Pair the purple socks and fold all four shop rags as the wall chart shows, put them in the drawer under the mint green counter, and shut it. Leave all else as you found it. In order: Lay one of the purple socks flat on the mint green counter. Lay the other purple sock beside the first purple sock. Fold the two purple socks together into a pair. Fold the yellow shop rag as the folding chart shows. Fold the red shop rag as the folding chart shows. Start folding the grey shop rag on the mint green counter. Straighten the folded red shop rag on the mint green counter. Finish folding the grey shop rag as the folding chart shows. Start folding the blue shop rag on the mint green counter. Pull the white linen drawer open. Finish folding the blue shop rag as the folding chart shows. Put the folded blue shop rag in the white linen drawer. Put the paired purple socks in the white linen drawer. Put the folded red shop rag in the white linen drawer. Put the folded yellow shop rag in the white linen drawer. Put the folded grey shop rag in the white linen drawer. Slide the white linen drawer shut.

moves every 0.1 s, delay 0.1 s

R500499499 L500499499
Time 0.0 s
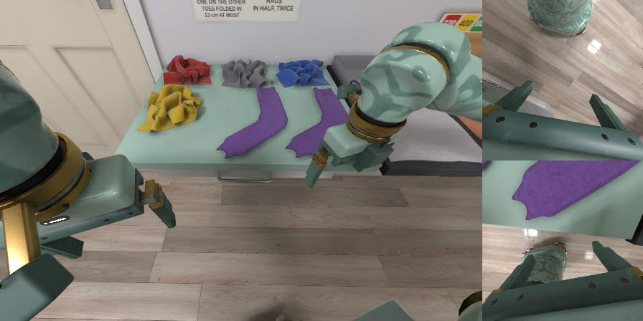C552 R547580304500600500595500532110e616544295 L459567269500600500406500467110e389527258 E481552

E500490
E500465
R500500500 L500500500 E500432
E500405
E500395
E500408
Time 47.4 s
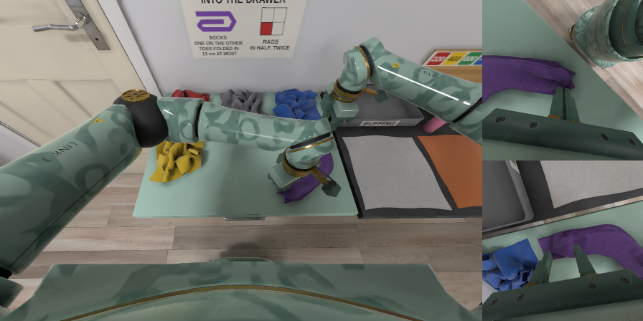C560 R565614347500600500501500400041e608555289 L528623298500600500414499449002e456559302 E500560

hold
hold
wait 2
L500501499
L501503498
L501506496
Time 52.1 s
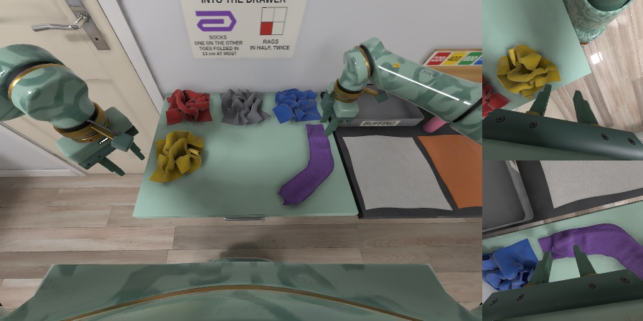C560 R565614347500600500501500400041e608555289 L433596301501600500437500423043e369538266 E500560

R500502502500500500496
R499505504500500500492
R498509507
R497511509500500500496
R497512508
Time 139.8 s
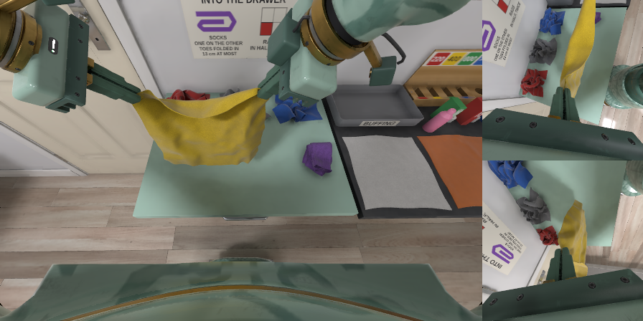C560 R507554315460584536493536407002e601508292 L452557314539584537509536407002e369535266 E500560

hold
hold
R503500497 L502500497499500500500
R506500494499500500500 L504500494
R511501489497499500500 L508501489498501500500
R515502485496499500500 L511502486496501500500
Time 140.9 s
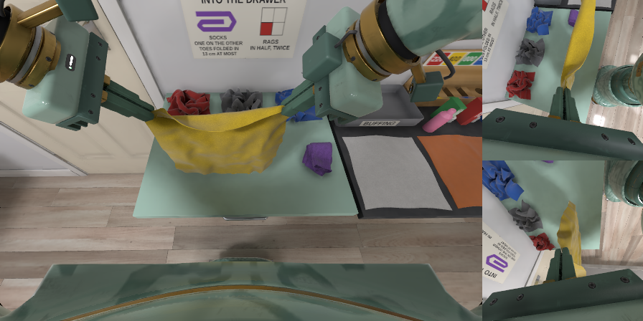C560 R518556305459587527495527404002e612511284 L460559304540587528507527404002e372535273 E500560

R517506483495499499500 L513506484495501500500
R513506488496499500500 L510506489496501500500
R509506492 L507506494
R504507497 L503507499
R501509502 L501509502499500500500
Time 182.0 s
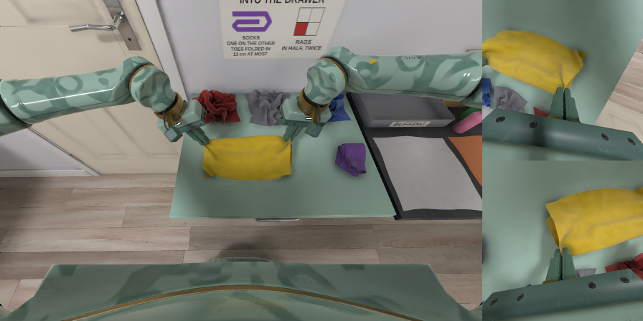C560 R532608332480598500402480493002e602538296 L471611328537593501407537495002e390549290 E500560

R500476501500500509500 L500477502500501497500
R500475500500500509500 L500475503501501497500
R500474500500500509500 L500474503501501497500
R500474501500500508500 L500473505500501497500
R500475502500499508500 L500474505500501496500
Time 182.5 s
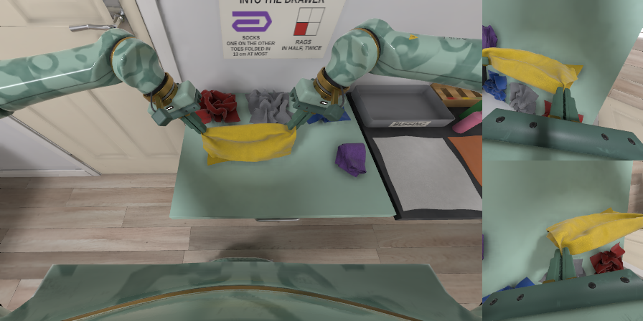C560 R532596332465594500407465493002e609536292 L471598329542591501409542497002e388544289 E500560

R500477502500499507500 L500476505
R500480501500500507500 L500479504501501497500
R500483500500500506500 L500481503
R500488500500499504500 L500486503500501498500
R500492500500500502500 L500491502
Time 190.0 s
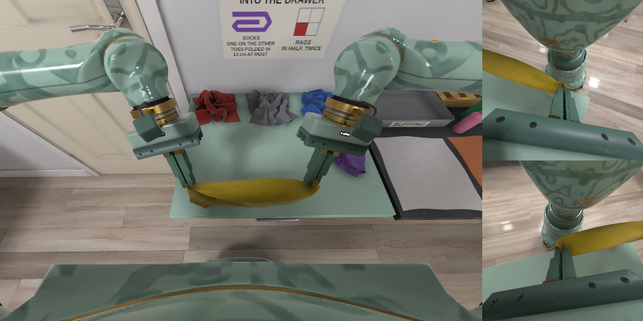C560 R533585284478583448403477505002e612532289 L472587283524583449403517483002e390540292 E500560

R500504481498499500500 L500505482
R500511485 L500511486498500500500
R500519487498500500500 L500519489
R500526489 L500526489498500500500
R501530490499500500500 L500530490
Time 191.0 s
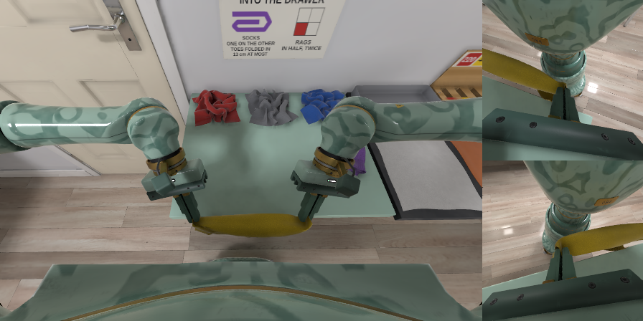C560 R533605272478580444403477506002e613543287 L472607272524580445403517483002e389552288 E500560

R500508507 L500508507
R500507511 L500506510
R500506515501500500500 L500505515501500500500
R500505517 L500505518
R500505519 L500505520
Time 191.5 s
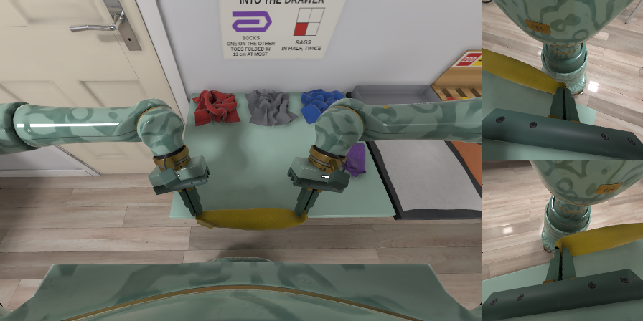C560 R533609278478580445403477505002e612545288 L472611277524580445403517483002e390553289 E500560

R500505521501500500500 L500505521501499500500
R500505523 L500504522
R500504524 L500504523502500500500
R500504524502500499500 L500504524
R500505524 L500504525
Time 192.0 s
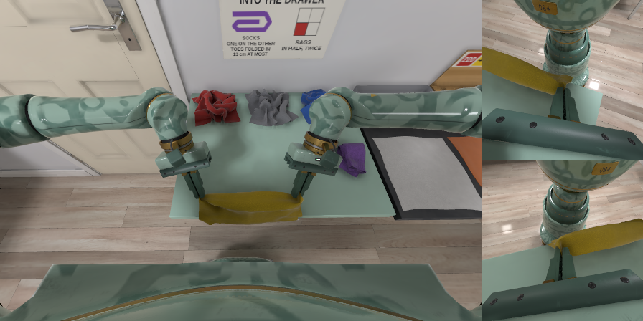C560 R533612290478581445403477505002e608546291 L472614289524581447403517483002e393553291 E500560

R500505523502501500500e491497507 L500504524501499500500
R500505522 L500505523502499500500
R500506523502500500500 L500506523
R500507525502500499500 L500507524502500500500
R500507528502500499500 L500507527503500500500
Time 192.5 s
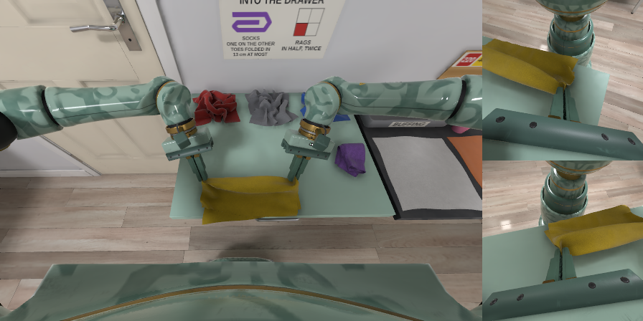C560 R533615302478582447403477505002e603545295 L471617302524582448403518483002e397552295 E500560

R500508529503501500500 L500507530
R500508529503501500500 L501507531503499501500
R500507529503500500500 L501507530503499501500
R500506527503500500500 L500506527503499500500
R500506523503500500500 L499505523503500500500
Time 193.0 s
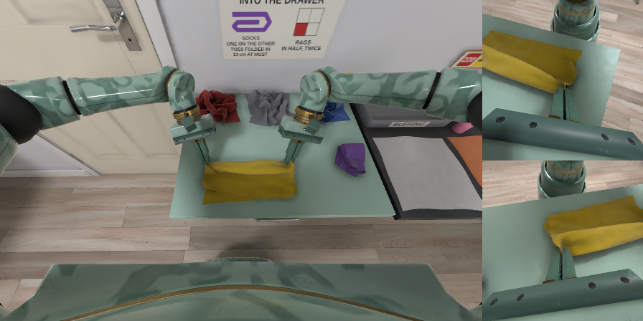C560 R532619318477584451403476504002e595546300 L471621317524584451403518483002e405552299 E500560

R500504517 L500504517503500500500
R500502511502501499500 L500502511
R499501505 L500501505
R500500501
R500500499500500500500
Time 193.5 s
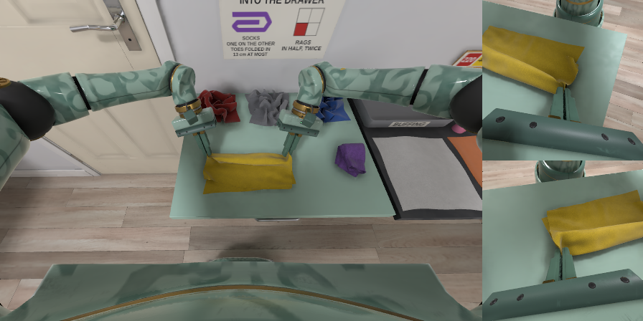C560 R532621324478586453403477505002e591547302 L471623324524585454403518484002e409552301 E500560

hold
R500499500
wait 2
R500500500 L500501499502499500500
R500501500501499500500 L500502499505499501500
R500502501502499500500 L500503500510499501500
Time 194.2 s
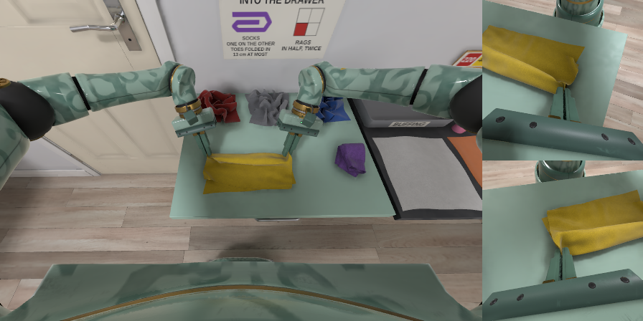C560 R532621325477585453403477504002e591547302 L471623324524586455403518483002e409552300 E500560

R500503503503499499500 L500503500513499501500
R500504504503499499500 L499504499515498502500
R500504504503499499500 L500504499516498502500
R500504503503499499500 L500504500516498502500
R500504503503499499500 L500504500514498501500
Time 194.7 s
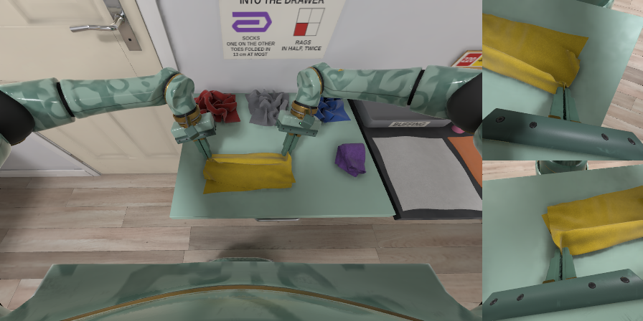C560 R532623326479588456403477502002e590547302 L471625324522594476403519485002e402552297 E500560

R500503502 L500503499511499501500
R500502501502499500510 L500502499508500501510
R501501501501500500507 L499500500504500500508
R501500500500500500506 L498500500501500500513
R501499500 L498500499
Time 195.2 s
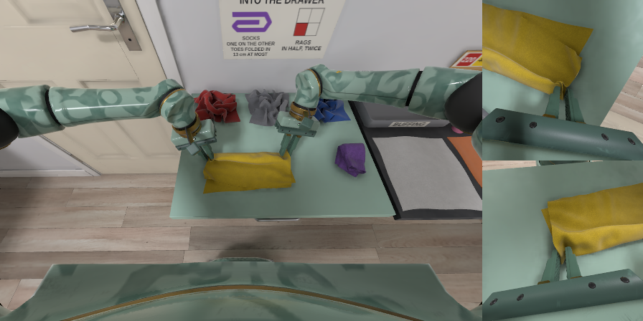C560 R532624327480589459402478500009e590548302 L471627324521598493403520487011e398552295 E500560

R502499500501500500506 L497499499500500500504
R504496500502499500500 L496495499501499501500
R506492500504498500504 L494491499502498501504
R507487501506496500500 L493487498503497501500
R509483502508494501503 L492483497503497502503
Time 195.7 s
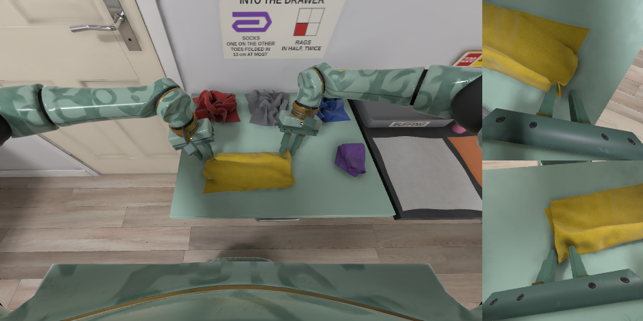C560 R534623328481590461402478498025e591546301 L469625324520598495403520486025e396551294 E500560

R509482502509493501500 L492482497503496502500
R509484501509492501500 L493485497502495502500
R509487499508491501500 L494488495500493502500
R509489497508490501500 L495491493498491502500
R509489494508489501500 L496492491498488502500
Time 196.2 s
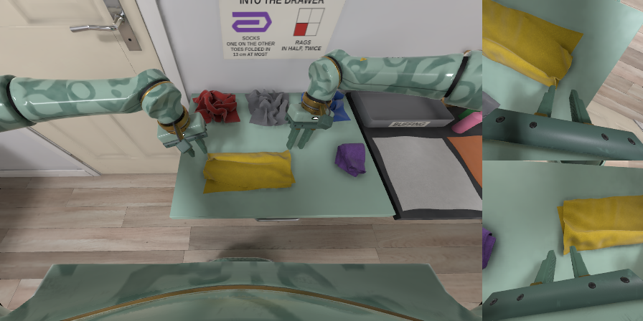C560 R539615328483595474404478481028e599540298 L466617322518598501404517479028e392546292 E500560

R510489492508487501503 L497492488498486503503
R510490491508485501500 L497493485497483503500
R510491490508485501503 L497494484497482502500
R509491490507485500500 L497495484497481502500
R508492490507485500500 L498495484497481502500
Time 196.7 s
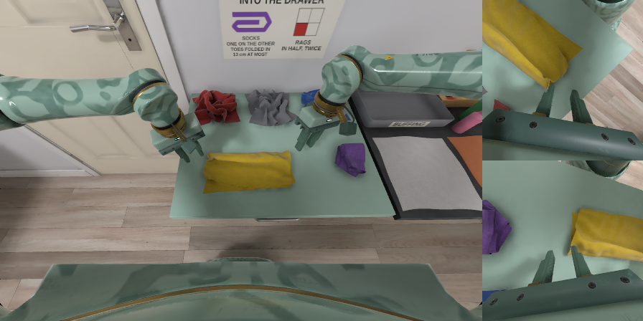C560 R544610325487598485412481456032e607535293 L464614316513599501413512453031e390545291 E500560

R507494490506487500500 L499495486497484501500
R507495491504489500500 L498496488498486501503
R505495494503492499500 L499498491499490501500
R503497496502495499500 L499499493499493501500
hold
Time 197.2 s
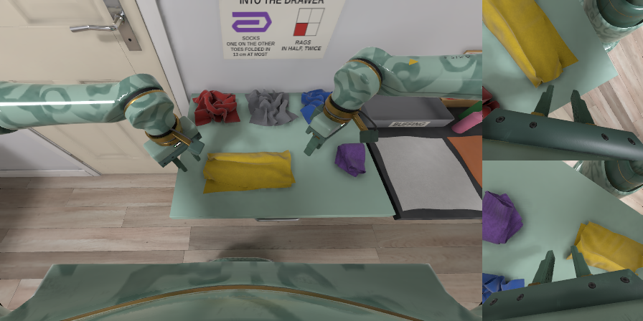C560 R547607320489599492424487437032e612532289 L463611310511599500429508430034e388545290 E500560

hold
hold
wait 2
R499500498500498500500
R498500497501497500500 L501500500
R497500496501495500500 L502501500500500501500
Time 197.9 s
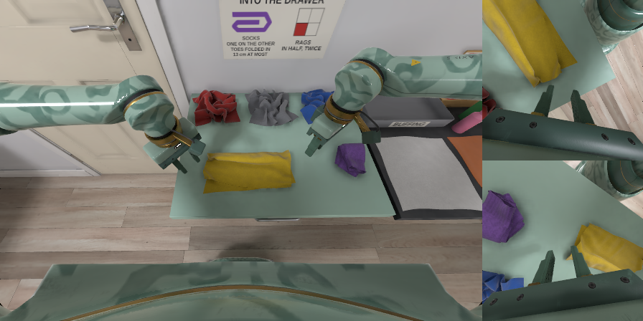C560 R548607320490599492426488434032e612532289 L463611309511599500431507428034e388545289 E500560

R497501495501492500500 L502501499
R495502494502489500500 L503502499500501501500
R494503492502488500500 L504503499500501501500
R493503491502486499500 L504503500500501502500
R492504490502484499500 L504503500
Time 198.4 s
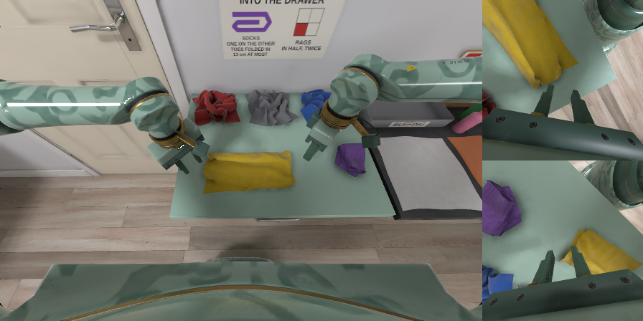C560 R545608317491599494437490423032e611531289 L464613309509600500430506429034e390546291 E500560

R490504490503483499500 L505504500500501502500
R491505489503482499500 L505505499
R491505488502481499500e492496507 L505505500501501502500
R491506488502481499500e492495507 L506505500501501502500
R490506489502482499500 L505505500500501502500
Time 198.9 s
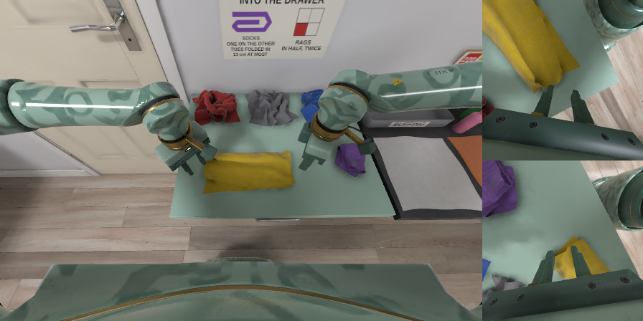C560 R541610312495600496463495407032e608530292 L467615309506600500429504430034e394546294 E500560

R490506489502482499500 L505505499500501502500
R491507489501482499500 L505506499500501502500
R491507489501483499500 L505506500
R492507490501485499500 L505507500500501501500
R493507491501487499500 L504506500500501501500
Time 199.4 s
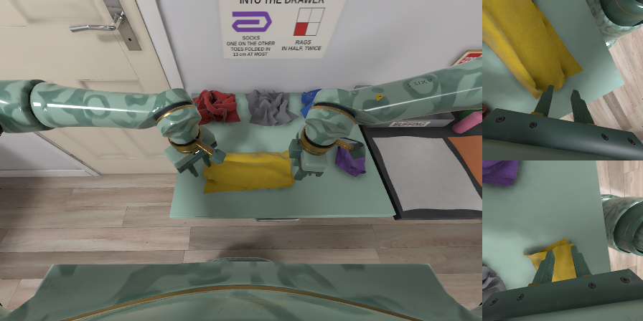C560 R536614306498600498495498400032e602530296 L470618309502600500428502431034e398548296 E500560

R494507493501489499500 L504506500
R495507494501491499500 L503506500500500501500
R496508495501493499500 L502507499
R497508497 L501507499500500501500
R498509499500498500500 L501508500
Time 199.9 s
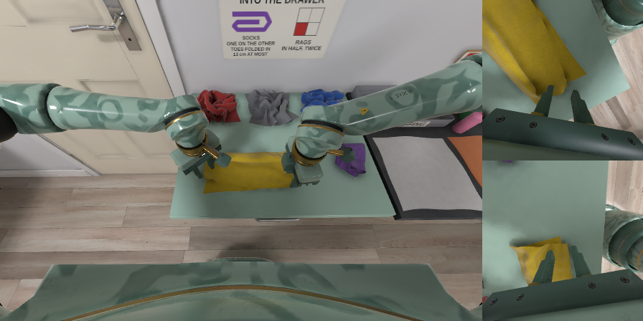C560 R533618303500600500514500401032e597531299 L471622309501600500427500432034e401550298 E500560

R499511500 L501509501
R500514500 L501510501
R500514499 L501510501
R500511500 L500508500
R500508500 L500506500
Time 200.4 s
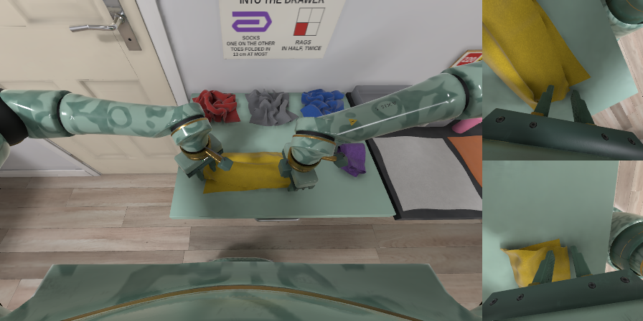C560 R533625302500600500516500401032e596536300 L472627309500600500427500432034e403552298 E500560

hold
hold
hold
R500501499500500500495 L500499500500500500493
hold
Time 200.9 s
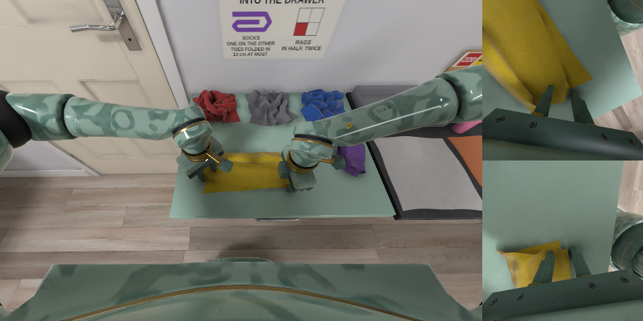C560 R533626303500600500515500401032e595537301 L472628310500600500427500432034e403553298 E500560

hold
hold
R500501499499500500493 L500500500501500500490
L500500499501500500490
L500500499500500500503
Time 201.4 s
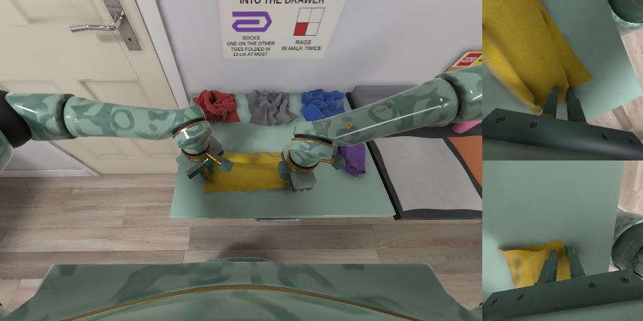C560 R533626303500600500515500401020e595537301 L472628310500600500427500432017e403553298 E500560

hold
hold
hold
R500501499500500500490 L500499500500500500490
R500501499500500500490 L500499500500500500490
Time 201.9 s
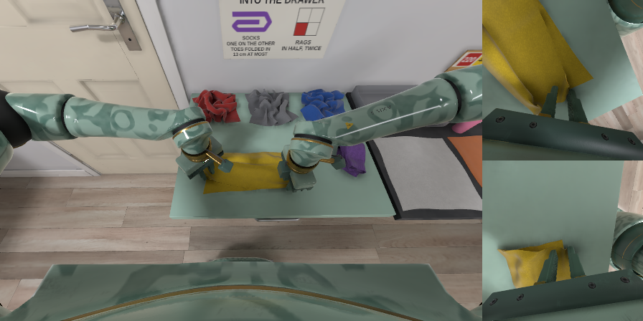C560 R533626303500600500515500401017e595537301 L472628309500600500427500432017e403553298 E500560

R500501499500500500503 L500500500500500500504
hold
R500501499500500500493 L500500499500500500493
hold
R501502500500500500504
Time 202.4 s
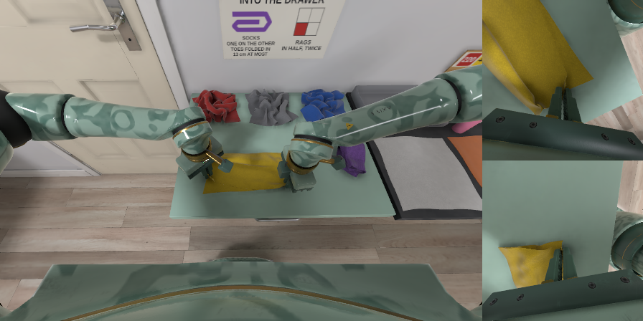C560 R533626303500600500515500401004e595537301 L472628309500600500427500432005e403553298 E500560

L500499500500500500504
R500501500499500500495 L500500500500500500495
hold
L500500500
hold
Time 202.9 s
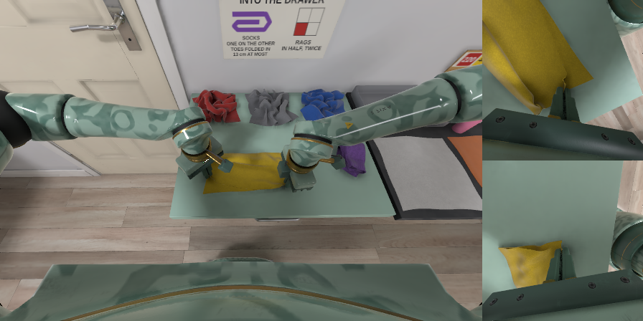C560 R533626303500600500515500401002e595537301 L472628309500600500427500432002e403553298 E500560

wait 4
R500499501501500501500 L500497501500498499500
R500496503501501502500 L500494502501495498500
R500490506501502504500 L500490503501492496500
R500485508501502506500 L501486504501489494500
R499482509502503507500 L501483505501486493500
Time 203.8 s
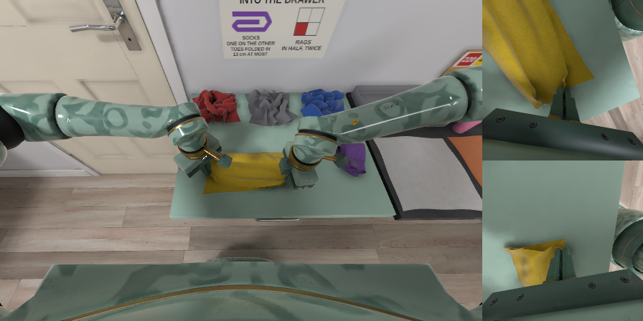C560 R533624304496600501514501401002e598536299 L472625310504600501433504426002e401553297 E500560

R499481511502503508500 L501481505501483492500
R499480512502504508500 L500480505500482491500
R499479512502504508500 L501480505500483491500
R499481510501503507500 L501482505499485492500
R499484509501502507500 L501484505499487493500
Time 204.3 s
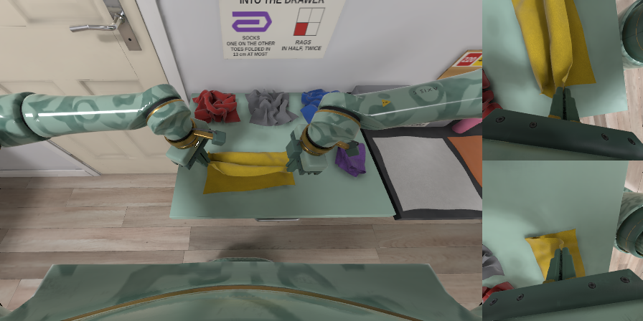C560 R532613310482598505507506400002e606533294 L472615313518598506459513410002e394553292 E500560

R499488507501502505500 L500489504499490495500
R500492505501502503500 L500493502500493496500
R500495502500501502500
R500498501 L500498500
hold
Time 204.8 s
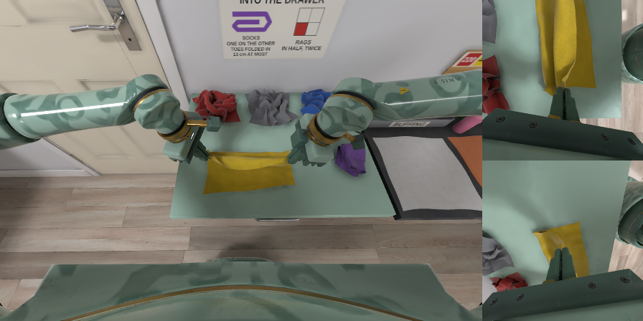C560 R532609313476597506504507400002e610532290 L472611315524597508472514405002e390553289 E500560

hold
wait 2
R500496502 L500496501499498500500
R500492506501499501500 L499492503499496499500
R499485512 L499486506499493498500
R499480517502499502500 L498480509499490497500
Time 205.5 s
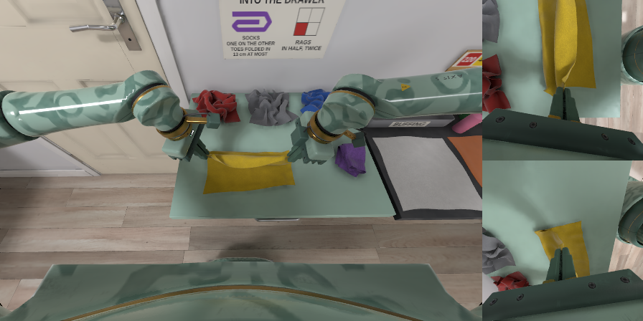C560 R532607314475597506505508400002e610531290 L472610316524597507475514404002e390552289 E500560

R498476521502498503500 L498475511498488496500
R498474524502498503500 L498473513498487495500
R499472525503498503500 L498472514498487495500
R499472525503498503500 L498472514498487495500
R499474524503498503500e498488500 L498474513498488495500
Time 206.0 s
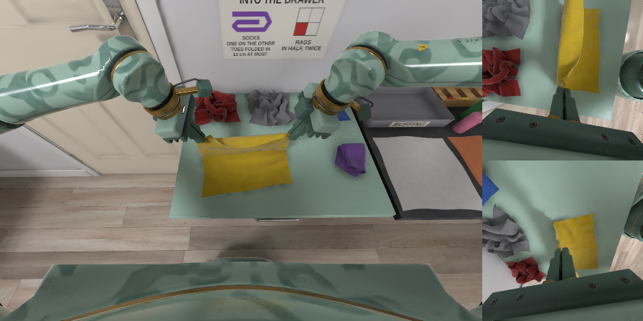C560 R531595325470595509508512401002e610527290 L471597322530595510496512401002e388549289 E500560

R499478522503498503500 L498478512498489496500
R499483517503499502500 L498484510499492497500
R499489512503499501500 L499489508500494498500
R500497508503500500500 L499497506502497499500
R500504505503500500500 L499504504
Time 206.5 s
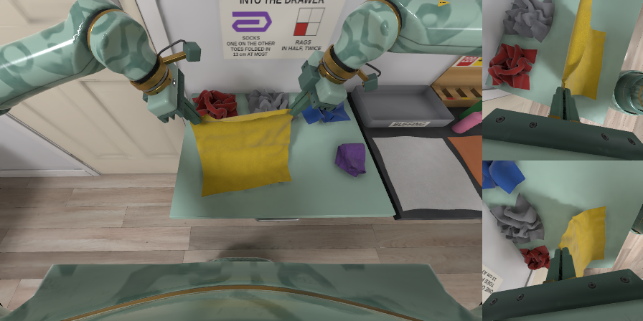C560 R530585335466593512510517402002e609523290 L470587328534593513514509401002e387546289 E500560

R500511503 L499511503502499500500
R500515502502500501500 L499515503503499500500
R500518502503501500500 L500518502503499500500
R500519501503501500500 L500519501503499500500
R500518500503500500500 L499517501
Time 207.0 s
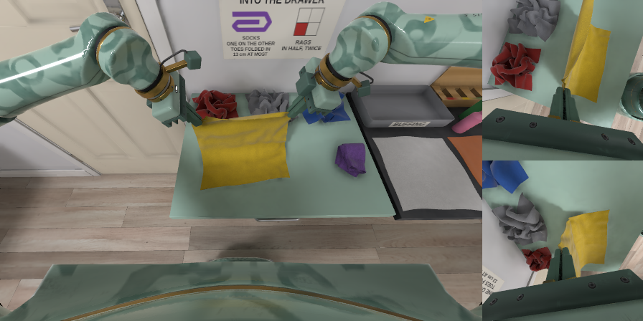C560 R530591338466593516509521403002e609526291 L470593330534592518516513402002e387549288 E500560

R500515499503500500500 L499515501502500500500
R501512497 L500513497503499500500
R501511493502501500500 L501511493503499501500
R502510488503501499500 L501510487502499501500
R502509484 L501509484502499501500
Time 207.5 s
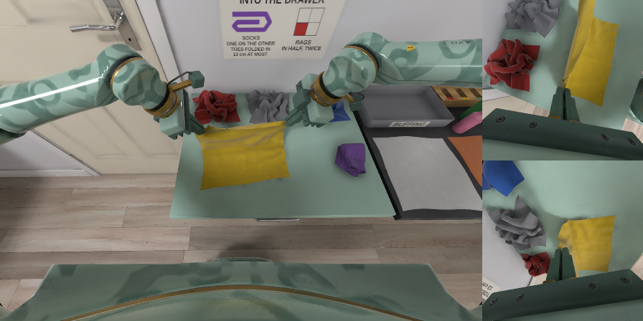C560 R530599337466592520509525403002e609530291 L470601329533592522517518403002e386553286 E500560

R502508482502500499500 L501509483502499502500
R502507483502500498500 L501508483502500502500
R502505486 L502505486
R502503490501501499500 L501503490501500501500
hold
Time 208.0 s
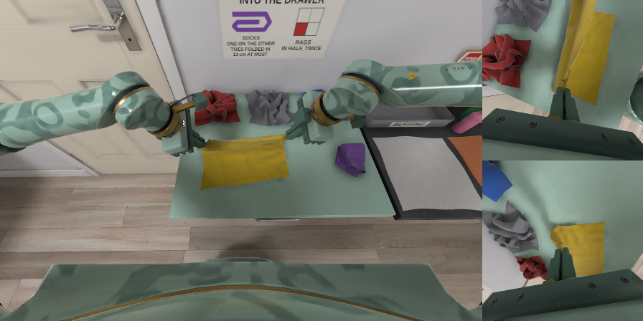C560 R532603329469592524509528404002e612532289 L471605321531592526517521404002e385555284 E500560

R500500498
L500500499
hold
hold
L500499500
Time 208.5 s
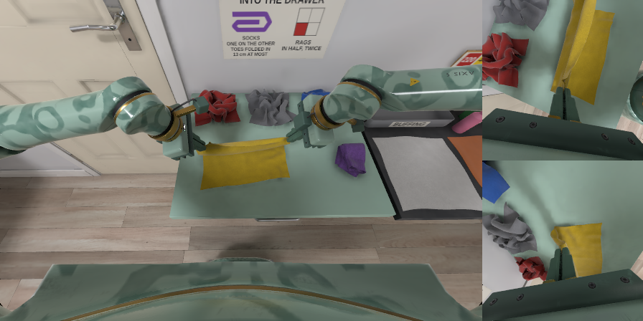C560 R532603328469592525508529405002e612532288 L471606320530592526516522404002e385556284 E500560

hold
R500499501 L499499501
R499498504500499500500 L498498504499499500500
R496497509499499500500 L496497508498499500500
R494497516497499500500 L494496514497500500500
R492496521496499499500e483494514 L492495519496500500500
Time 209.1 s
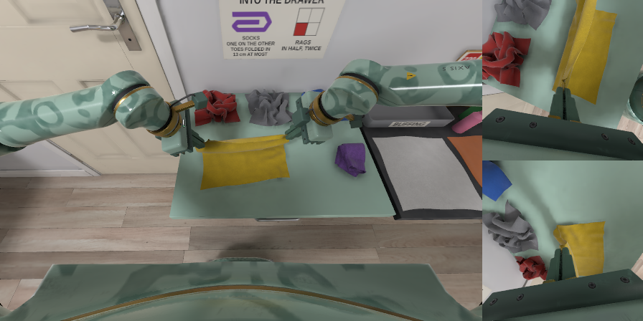C560 R531603330469592523509527404002e611532290 L470605322530592524517520403002e385555284 E500560

R491495524496498499500e481494515 L492494522495500499500
R491494526496498500500e481496514 L492493523495500499500
R493496524496499500500 L493495522495500500500
R494498522495499500500 L494497522495500500500
R495503519495499500500 L495502520495500500500
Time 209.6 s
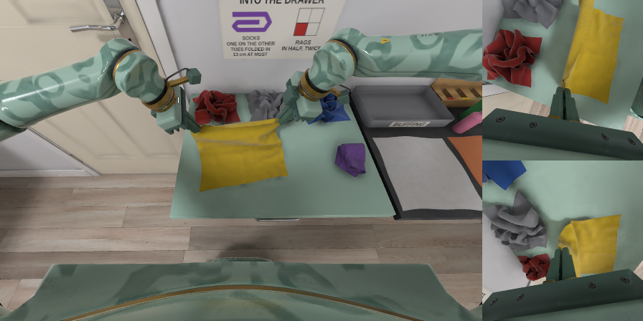C560 R526601343469594514512519403002e602530297 L466603334531594515517511402002e387552287 E500560

R496507519495499500500 L496507519495500500500
R497513519494499500500 L497513519494501500500
R498518519493499500500 L497518519493501500500
R498522518493499499500 L498522518493501500500
R498523516494499499500 L498522517494501500500
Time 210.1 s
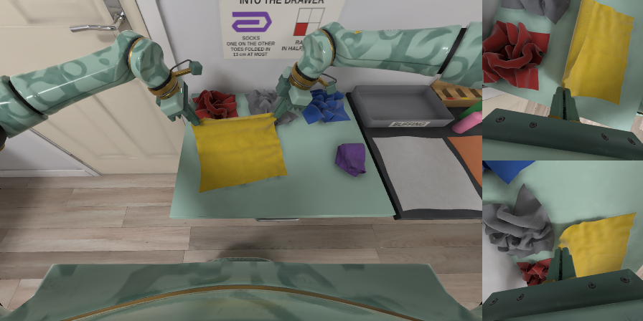C560 R524607353469595502514507401002e592534302 L464610344531595503515499401002e393553292 E500560

R498521514495499500500 L498521515494501500500
R499518512495500500500 L498518512495500500500
R499514508496500500500 L499514509497500500500
R500508504 L499508504
R501499499501500499500 L500499499
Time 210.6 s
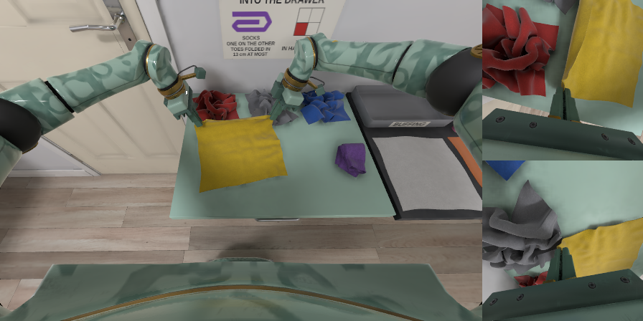C560 R523617359469595493515497401002e579543306 L463619351531595494514490401002e402556296 E500560

R502491495503500499500 L500491494502499500500
R502485490505501500500 L501484489505499500500
R502481485506501501500 L502480485506499500500
R503476482508501501500 L502477482507499501500
R503475480508501500500 L502476479508499501500
